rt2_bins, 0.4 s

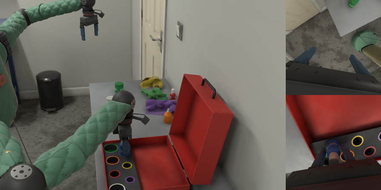R 643 -309 60, 0 0 -100, 0 -100 0, 50. L 538 541 284, 0 0 -100, -64 -77 0, 110. Base. Camera 532 -1376 831, 15 88 -45, 99 -17 1

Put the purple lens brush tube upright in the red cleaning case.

0 129 128 160 128 128 128 140 128 128 128 128 128 128 0 128 128 128
